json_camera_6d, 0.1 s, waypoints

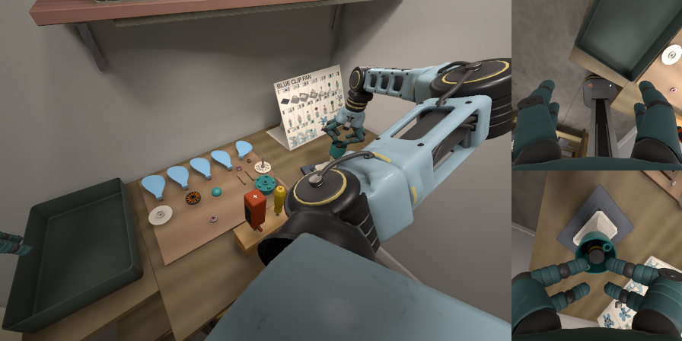R 303 -103 718, -2 68 73, -88 -36 31, 19, tips 19 -18 109, 19 18 109, -19 17 109, -19 -17 109. L -427 163 291, 0 71 71, 47 -62 62, 112, tips 19 66 131, 19 -66 131, -19 -66 131, -19 66 131. Base. Head -62 45. Camera 1401, 0 -71 -71
{"right": {"position": [0.303, -0.103, 0.718], "rotation": [-0.472, 0.638, -0.608, -0.881, -0.356, 0.311], "gripper": 0.019, "thumb": [0.019, -0.018, 0.109], "index": [0.019, 0.018, 0.109], "middle": [-0.019, 0.017, 0.109], "ring": [-0.019, -0.017, 0.109]}, "left": {"position": [-0.427, 0.163, 0.291], "rotation": [-0.883, -0.332, 0.333, 0.470, -0.623, 0.625], "gripper": 0.112, "thumb": [0.019, 0.066, 0.131], "index": [0.019, -0.066, 0.131], "middle": [-0.019, -0.066, 0.131], "ring": [-0.019, 0.066, 0.131]}, "base": [0.000, 0.000, 0.000], "head": [-1.081, 0.784]}

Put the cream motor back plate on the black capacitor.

{"right": {"position": [0.303, -0.119, 0.701], "rotation": [-0.472, 0.638, -0.608, -0.881, -0.356, 0.310], "gripper": 0.019, "thumb": [0.019, -0.018, 0.109], "index": [0.019, 0.017, 0.109], "middle": [-0.019, 0.017, 0.108], "ring": [-0.019, -0.017, 0.108]}, "left": {"position": [-0.427, 0.163, 0.291], "rotation": [-0.883, -0.333, 0.332, 0.470, -0.624, 0.624], "gripper": 0.112, "thumb": [0.019, 0.066, 0.131], "index": [0.019, -0.066, 0.131], "middle": [-0.019, -0.066, 0.131], "ring": [-0.019, 0.066, 0.131]}, "base": [0.000, 0.001, 0.001], "head": [-1.077, 0.784]}
